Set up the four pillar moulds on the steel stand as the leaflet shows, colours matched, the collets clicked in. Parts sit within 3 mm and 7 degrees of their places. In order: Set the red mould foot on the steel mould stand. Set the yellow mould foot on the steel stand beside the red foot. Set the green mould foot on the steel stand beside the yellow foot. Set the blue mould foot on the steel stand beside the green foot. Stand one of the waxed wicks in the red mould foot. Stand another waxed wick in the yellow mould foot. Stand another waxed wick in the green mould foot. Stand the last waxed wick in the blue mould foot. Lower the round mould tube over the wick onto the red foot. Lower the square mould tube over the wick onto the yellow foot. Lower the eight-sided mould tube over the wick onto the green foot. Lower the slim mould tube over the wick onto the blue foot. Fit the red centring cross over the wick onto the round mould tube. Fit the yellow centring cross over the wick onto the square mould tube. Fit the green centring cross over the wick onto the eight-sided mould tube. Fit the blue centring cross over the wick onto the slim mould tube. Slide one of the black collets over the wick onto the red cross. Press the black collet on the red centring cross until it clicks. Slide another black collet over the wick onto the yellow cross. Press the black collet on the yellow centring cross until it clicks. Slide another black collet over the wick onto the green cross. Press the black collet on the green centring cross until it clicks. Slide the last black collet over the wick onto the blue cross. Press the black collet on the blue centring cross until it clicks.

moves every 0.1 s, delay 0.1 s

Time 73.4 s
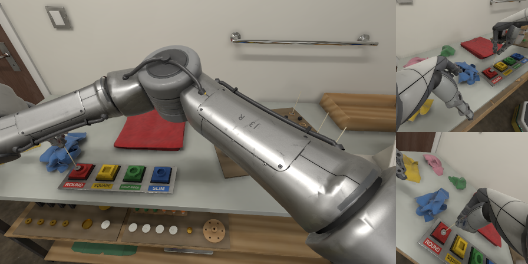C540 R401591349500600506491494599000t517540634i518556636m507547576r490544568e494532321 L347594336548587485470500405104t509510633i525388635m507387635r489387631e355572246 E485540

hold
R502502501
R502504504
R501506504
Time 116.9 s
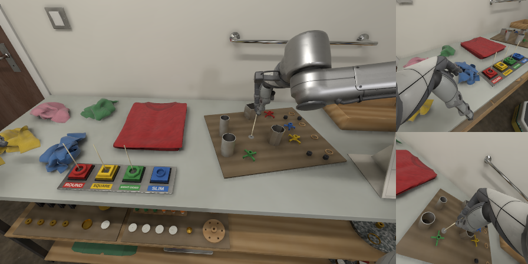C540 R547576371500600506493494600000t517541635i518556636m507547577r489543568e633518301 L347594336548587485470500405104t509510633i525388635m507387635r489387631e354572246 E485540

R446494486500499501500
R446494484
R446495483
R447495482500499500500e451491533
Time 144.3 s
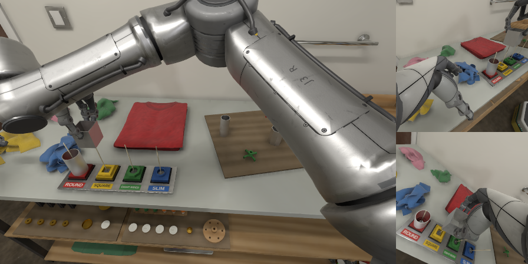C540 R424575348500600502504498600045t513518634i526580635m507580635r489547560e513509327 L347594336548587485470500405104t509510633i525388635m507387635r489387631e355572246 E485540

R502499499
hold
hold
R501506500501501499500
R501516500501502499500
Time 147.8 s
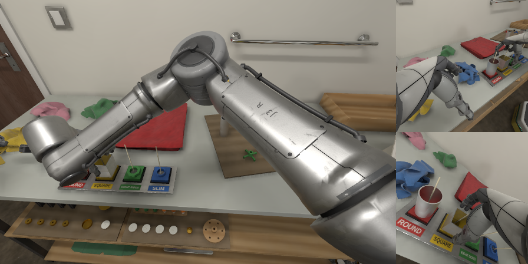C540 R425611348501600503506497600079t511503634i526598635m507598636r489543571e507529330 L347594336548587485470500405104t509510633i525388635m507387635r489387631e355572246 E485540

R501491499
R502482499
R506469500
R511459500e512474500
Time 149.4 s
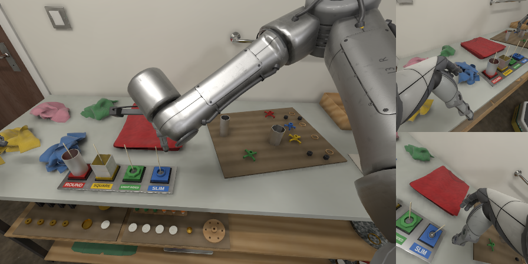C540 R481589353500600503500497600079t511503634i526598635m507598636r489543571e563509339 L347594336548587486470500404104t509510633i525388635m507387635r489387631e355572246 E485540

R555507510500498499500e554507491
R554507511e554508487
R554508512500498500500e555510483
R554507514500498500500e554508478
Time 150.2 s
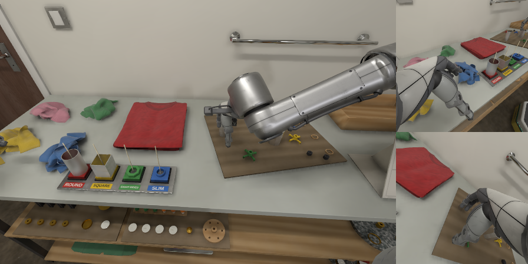C540 R527595365500600502494498600079t511503634i526598635m507598636r489543571e611516324 L347594336548587486470500404104t509510633i525388635m507387635r489387631e354572246 E485540

R552507521500498500500e533505471
R551507522e529505472
R550507522501499500500e525505474
R550507522501499500500e520505477
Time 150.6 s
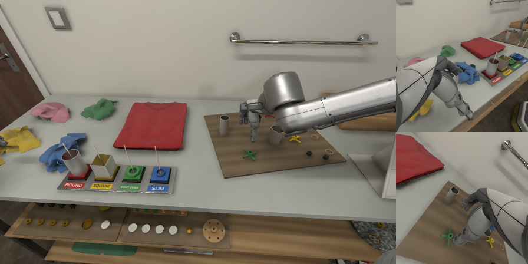C540 R549599374500600501492499600079t511503634i526598635m507598636r489543571e626519311 L347594336548587486470500404104t509510633i525388635m507387635r489387631e354572246 E485540

R550506523500499500500e518504479
R550507522500499500500e513503483
R547506521
R542505519501499500500
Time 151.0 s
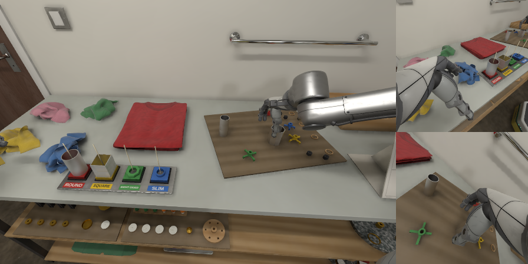C540 R570602384500600501490499599079t511503634i526598635m507598636r489543571e634521301 L347594336548587486470500404104t509510633i525388635m507387635r489387631e354572246 E485540

R532504513
R520502508
R510500504
hold
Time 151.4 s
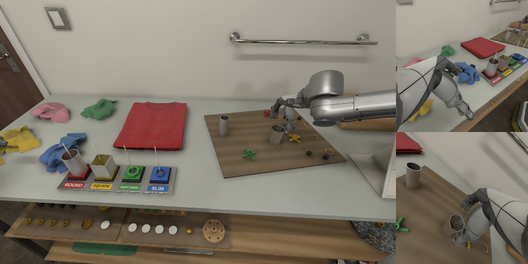C540 R582604389500600502489498599079t511503634i526598635m507598636r489543571e636521297 L347594336548587485470500404104t509510633i525388635m507387635r489387631e354572246 E485540

hold
hold
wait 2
R499499499
R498499499
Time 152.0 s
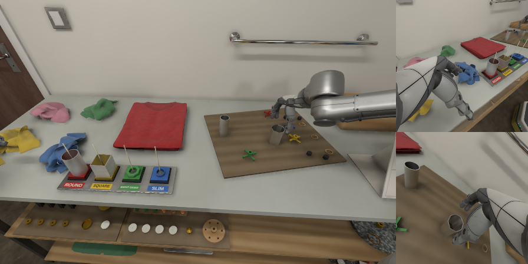C540 R582604390500600502489498599079t511503634i526598635m507598636r489543571e637522297 L347594336548587485470500405104t509510633i525388635m507387635r489387631e354572246 E485540

hold
hold
hold
R502508499t500503500i500497500m500497500
R503516499t501506500i500493500m500493500
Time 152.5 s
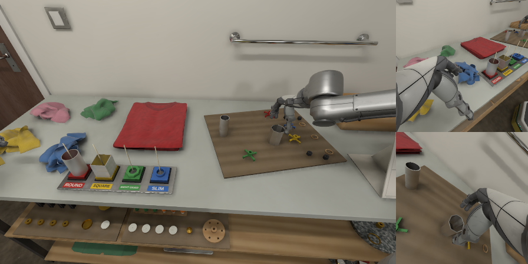C540 R581604390500600502489498599079t511503634i526598635m507598636r489543571e636522297 L347594336548587485470500405104t509510633i525388635m507387635r489387631e354572246 E485540

R502519499t501509500i500490500m500490500
R501516499t502510500i500489500m500489500
R500509499t502510500i500489500m500489500
Rt502510500i500489500m500489500
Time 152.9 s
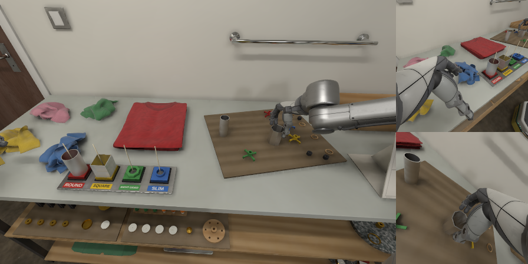C540 R582611389500600502489498599060t512512634i526588635m507588636r489543571e636524299 L347594336548587485470500404104t509510633i525388635m507387635r489387631e354572246 E485540

Rt502510500i500495500m500495500
Rt500499500i500499500m500499500
Rt500503499i500498499m500498498
Rt500507499i499495499m500495498r500500497
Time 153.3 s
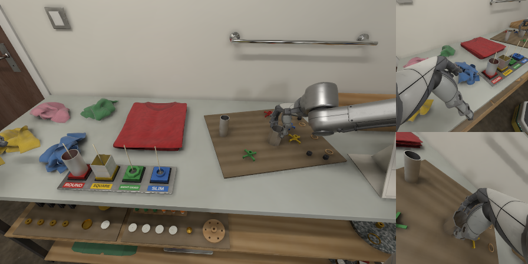C540 R582612389500600502489498599047t513518634i526581636m507581636r489543571e636525299 L347594336548587485470500405104t509510633i525388635m507387635r489387631e354572246 E485540

Rt501512498m500495498
Rt501511498r500500497
R501498499t501512498i500494499m500494499r500500497
R501493499t500511499m500493499r500500497
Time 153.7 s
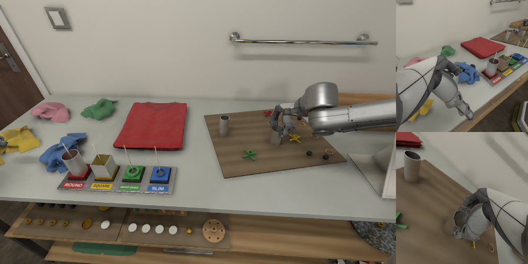C540 R582612389500600502489498599046t513518634i525580635m507580635r489543568e636525299 L347594336548587485470500404104t509510633i525388635m507387635r489387631e354572246 E485540

R499487499t500511499r500500497
R490485498t500511499r500501497
R480487497t501512499r500501497e493493508
R466486496t501512499r500501497
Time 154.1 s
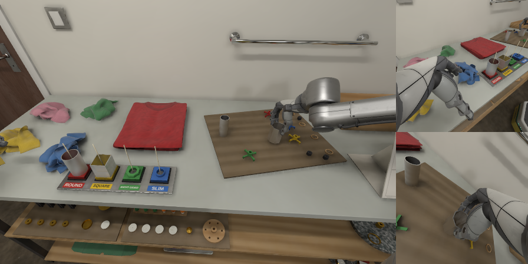C540 R581608389500600502489498599046t513518634i526580635m507580635r489544564e636523299 L347594336548587485470500405104t509510633i525388635m507387635r489387631e354572246 E485540

R455484495500501500500t501512499r500501498
R450484494t501512498
R448485494500501500500t501512498r500502499
R448485494500502500500t501512498e472493530
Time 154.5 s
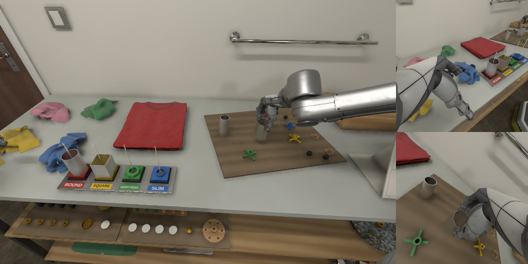C540 R563602388500600502490498599046t513518634i526580635m507580635r489545561e630521306 L347594336548587485470500405104t509510633i525388635m507387635r489387631e354572246 E485540

R447485493t501512498e469491530
R447485492500501500500t501512499e467492529
R448486491500502501500t501512499e465492528
R448485490500502501500t501512499
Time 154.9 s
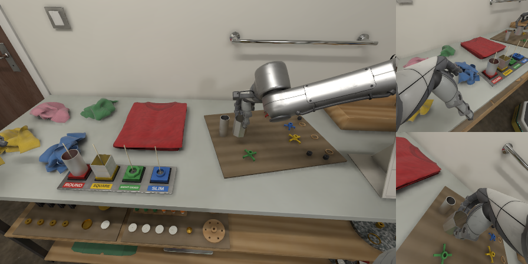C540 R540596385500600502492498600046t513518634i526580635m507580635r489547560e618518318 L347594336548587485470500405104t509510633i525388635m507387635r489387631e354572246 E485540

R449485488500502500500t501512498
R449485486
R450485485500501500500e456488520
R450486483500502500500e454488518
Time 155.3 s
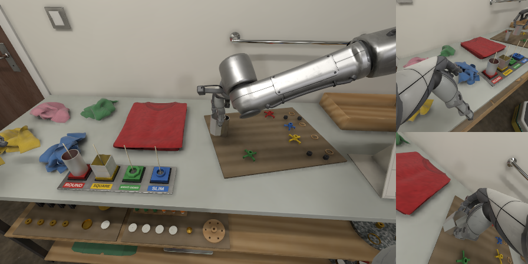C540 R518590380500600502495498600046t513518634i526580635m507580635r489547560e602514328 L347594336548587485470500405104t509510633i525388635m507387635r489387631e354572246 E485540

R451485482500502500500e453488515
R452485480500502501500e453488512
R453485478e452488509
R454485476500501500500
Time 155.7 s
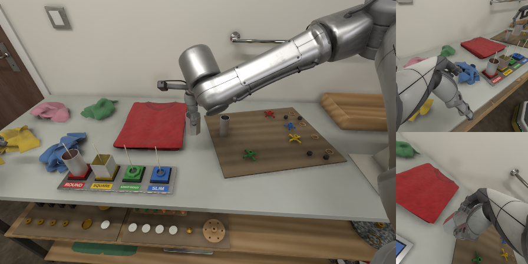C540 R496584373500600502498498600046t513518634i526580635m507580635r489547560e583508334 L347594336548587485470500405104t509510633i525388635m507387635r489387631e354572246 E485540

R454485475500502500500
R454486474
R455486474500501500500e450490498
R455486473500501500500e450489494
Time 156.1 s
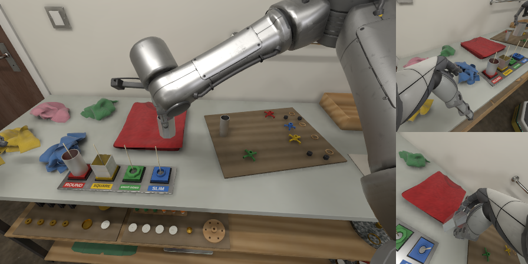C540 R475578362500600502501498600046t513518634i526580635m507580635r489547560e563504336 L347594336548587485470500405104t509510633i525388635m507387635r489387631e354572246 E485540

R455487473500501501500e450492493
R458490474500501501500e454495492
R463493477
R474498484
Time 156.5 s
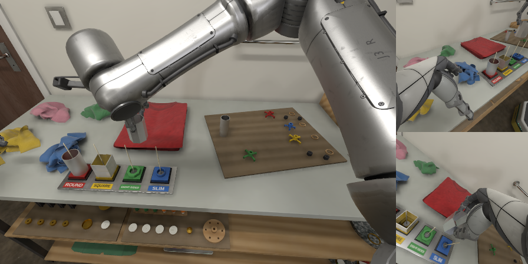C540 R456573351500600502503498600046t513518634i526580635m507580635r489547560e542499333 L347594336548587485470500405104t509510633i525388635m507387635r489387631e355572246 E485540

R485501490
R495502495
hold
R501499500500501500500
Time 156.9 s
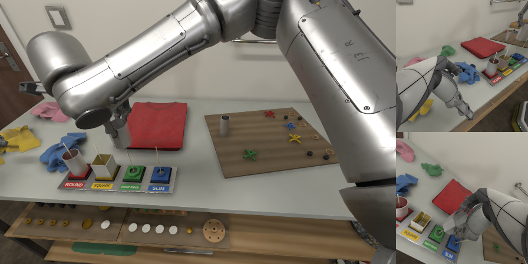C540 R448573347500600502503498600046t513518634i526580635m507580635r489547560e534499331 L347594336548587485470500405104t509510633i525388635m507387635r489387631e355572246 E485540

hold
R501499499
hold
hold
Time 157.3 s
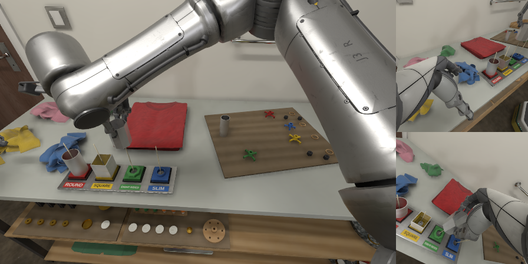C540 R447573347500600502503498600046t513518634i526580635m507580635r489547560e533499331 L347594336548587485470500405104t509510633i525388635m507387635r489387631e355572246 E485540

R503498499
R503498499
hold
R502499499
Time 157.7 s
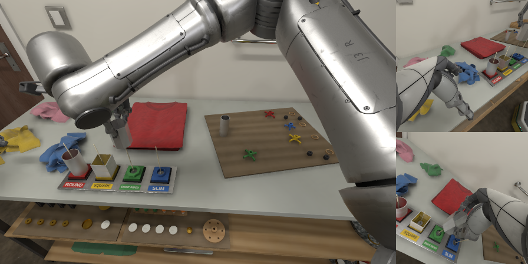C540 R448573347500600502503498600046t513518634i526580635m507580635r489547560e534499331 L347594336548587485470500405104t509510633i525388635m507387635r489387631e355572246 E485540

hold
hold
R501507501
R501517502499501499500
R501531501
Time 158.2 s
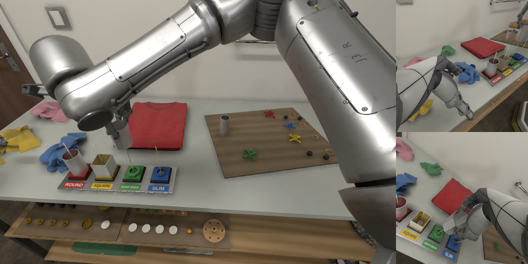C540 R448576347500600502504498600046t513518634i526580635m507580635r489547560e534500332 L347594336548587486470500405104t509510633i525388635m507387635r489387631e355572246 E485540

R501541500e490523508
R501547499e489528509
R502547499e490531509
R502540499e491527507
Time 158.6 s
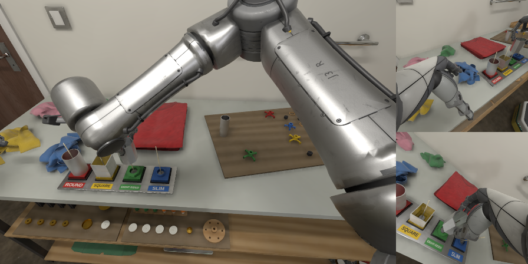C540 R448594347501600501504499600046t513518634i526580635m507580635r489547560e530509335 L347594336548587485470500405104t509510633i525388635m507387635r489387631e355572246 E485540

R501529499e493521505
R501519499e494515503
R502513499
R501508499
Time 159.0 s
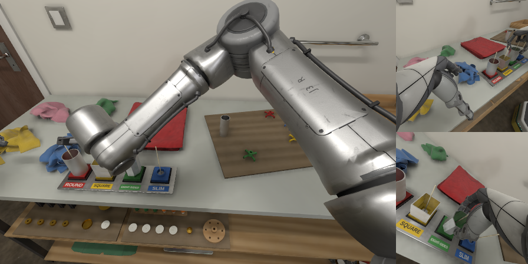C540 R448606347501600501504499600046t513518634i526580635m507580635r489547560e527518337 L347594336548587486470500404104t509510633i525388635m507387635r489387631e355572246 E485540

R501506499
R501504499
hold
hold
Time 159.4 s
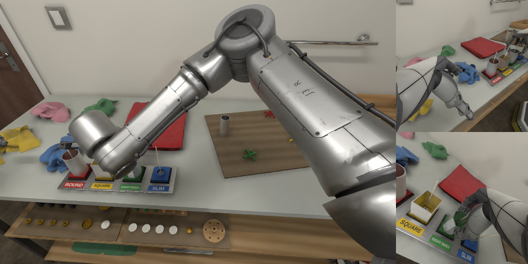C540 R448609347501600501504499600045t513518634i526580635m507580635r489547560e526520338 L347594336548587486470500405104t509510633i525388635m507387635r489387631e355572246 E485540

Rt502509499i499496500m499496499
Rt500503500i500499500m500498500
Rt500499500i500501500m500501500
hold
Rt500499500i500501500m500501500
Ri500501500m500501500
Rt500497500i500503500m500503500
Rt499494500i500507500m500508500r500499503
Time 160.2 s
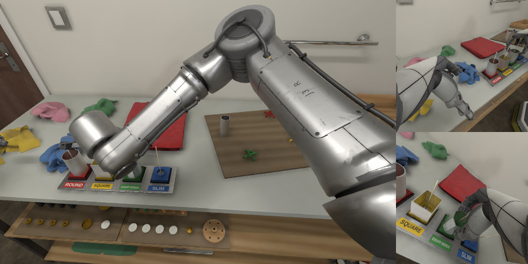C540 R448609347501600501504499600050t513516634i526582635m507582636r489547560e526521338 L347594336548587485470500405104t509510633i525388635m507387635r489387631e355572246 E485540

Rt499492500i500510500m500510500r500499506
Rt499495500r500499506
Rt500498500r500499506
Rr500498505
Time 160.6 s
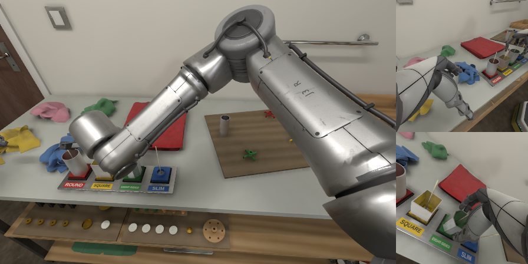C540 R448609347501600501504499600067t512509634i526591635m507592636r489545566e526521338 L347594336548587485470500405104t509510633i525388635m507387635r489387631e355572246 E485540

Rm500501500
Rr500499502
R502498500
R502491500
R502484500
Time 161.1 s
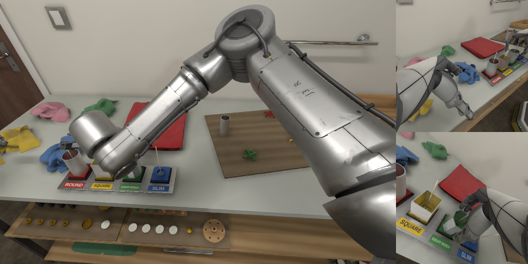C540 R448609347501600501504499600068t512509634i526592635m507593636r489544571e527520338 L347594336548587485470500405104t509510633i525388635m507387635r489387631e355572246 E485540

R506481505
R512481512
R522485524500499500500e526490504
R531489535e534493506
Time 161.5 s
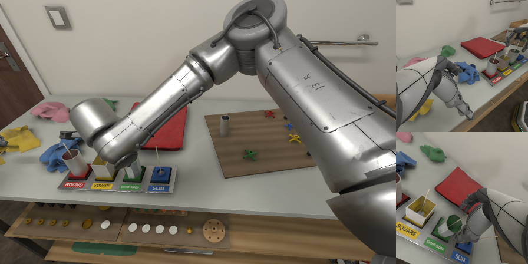C540 R450602350501600501504499600068t512509634i526592635m507593636r489544571e531516338 L347594336548587486470500405104t509510633i525388635m507387635r489387631e355572246 E485540

R536494540500499501500e539498507
R537497541500499501500
R539498540
R540498538501498500500
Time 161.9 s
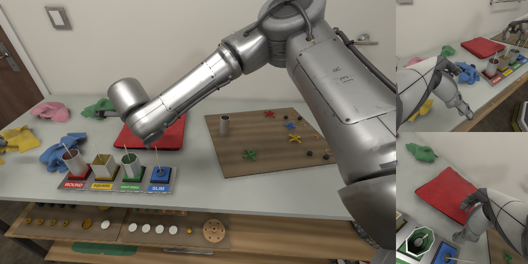C540 R464599366500600501503499600068t512509634i526592635m507593636r489544571e547514340 L347594336548587486470500404104t509510633i525388635m507387635r489387631e354572246 E485540

R543499536e539503501
R545499534501499500500e539502499
R547499530500499501500e541503497
R550500526500498500500e541504495
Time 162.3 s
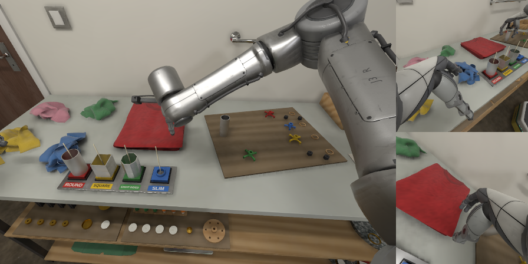C540 R482599382500600501500499600068t512509634i526592635m507593636r489544571e565515341 L347594336548587486470500405104t509510633i525388635m507387635r489387631e354572246 E485540

R552499523501498500500e540504493
R553499520e540504491
R554499517500499501500e541503488
R553499515e539502486
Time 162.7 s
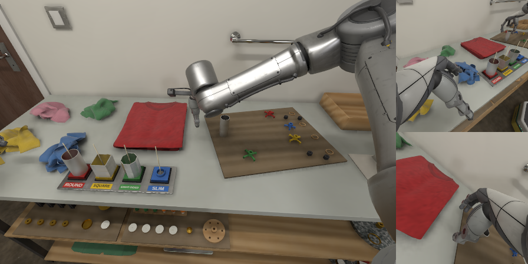C540 R503599393500600502498498600068t512509634i526592635m507593636r489544571e584516337 L347594336548587486470500404104t509510633i525388635m507387635r489387631e354572246 E485540

R551500513501499500500e535503486
R546500512e529503487
R535499509
R523499506500500500500
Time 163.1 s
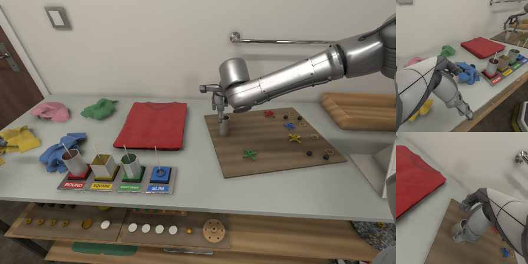C540 R524599399499600502496498600068t512509634i526592635m507593636r489544571e600517331 L347594336548587486470500404104t509510633i525388635m507387635r489387631e354572246 E485540

R511499502
hold
hold
hold
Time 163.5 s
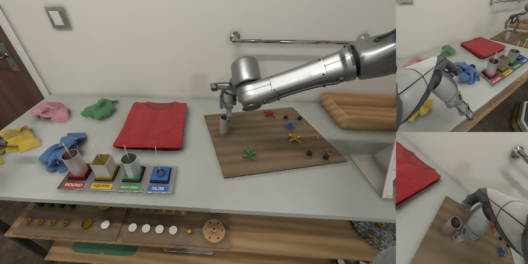C540 R530599401499600502496498600068t512509634i526592635m507593636r489544571e604517328 L347594336548587485470500404104t509510633i525388635m507387635r489387631e354572246 E485540

hold
hold
R500499499
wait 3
R501508500t501503500i500496500m500496500
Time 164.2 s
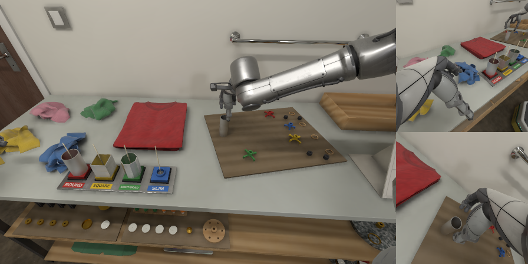C540 R530598401499600502496498600068t512509634i526592635m507593636r489544571e603517329 L347594336548587485470500405104t509510633i525388635m507387635r489387631e354572246 E485540

R501517500t501507500i500493500m500493500
R502519500t502510500i500490500m500490500
R502516499t502511500i500489500m500489500
R501509499500500500500t502510500i500489500m500489500
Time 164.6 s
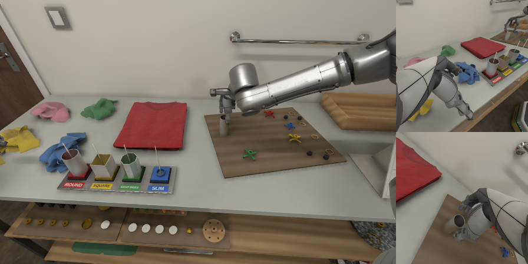C540 R530604401500600502496498600055t513515634i526585635m507586636r489544571e603520330 L347594336548587485470500404104t509510633i525388635m507387635r489387631e354572246 E485540

Rt502510500i500489500m500489500
Rt501509500i500495500m500494500
Rt500499500i500496500m500495500
Rt500502499i499499499m500498499
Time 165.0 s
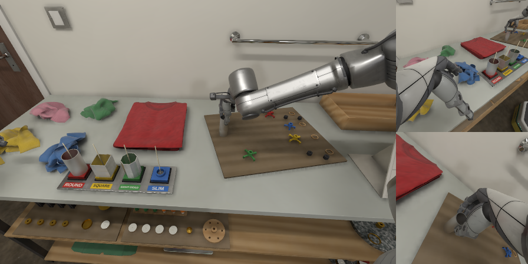C540 R530607401500600502496498600033t514525634i526573636m507574636r489544571e603522331 L347594336548587486470500405104t509510633i525388635m507387635r489387631e354572246 E485540

R501500499t500507498i499496499m500496498r500500497
Rt501512498m500496498
Rt501511498i499496499r500500497
R501498499t501512498i499494499m499494498r500500497
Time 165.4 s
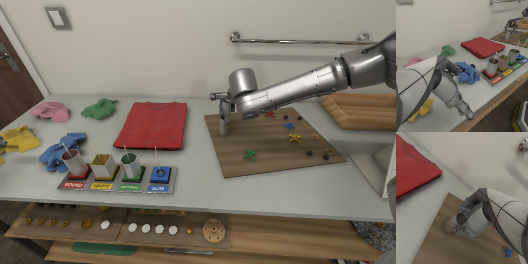C540 R530607401500600502496498600032t514525634i526573635m507573635r489544569e603522331 L347594336548587485470500404104t509510633i525388635m507387635r489387631e354572246 E485540

R501491499t501511498r500500497
R500483498t501511498r500500497e497488498
R494473493t500511498r500501497
R487465486t500511498r500501497
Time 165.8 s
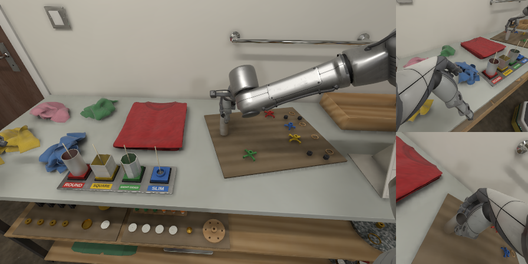C540 R530603401500600502496498600031t514525634i525573635m506573635r489544565e603520330 L347594336548587485470500405104t509510633i525388635m507387635r489387631e354572246 E485540

R478463478500499500500t500511498r500501497
R472467472t500512498
R467472468t500512498r500501498e481480502
R465476467500499499500t500512498e478480503
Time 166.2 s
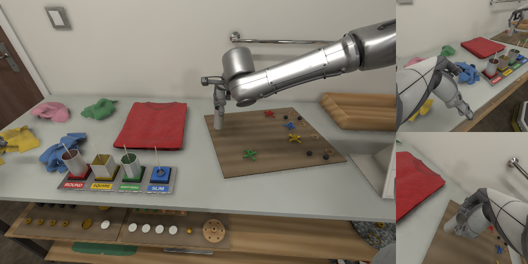C540 R521589393499600502495498600031t514525634i525572635m506573635r489545562e601512328 L347594336548587485470500405104t509510633i525388635m507387635r489387631e354572246 E485540

R464478466t500511498r499502499e476483504
R464480465499499500500t500511498e474484504
R464481465499498500500t500512498e472484504
R464483464t500512498e470483503
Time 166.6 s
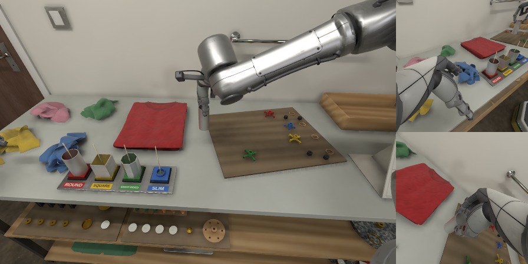C540 R506580378500600502494498600031t514525634i525572635m506573635r489547560e591503329 L347594336548587485470500405104t509510633i525388635m507387635r489387631e354572246 E485540

R464484464t500512498
R463483464499499501500t499512497
R463484464t499512497
R464485465500499500500t499511497e462484499
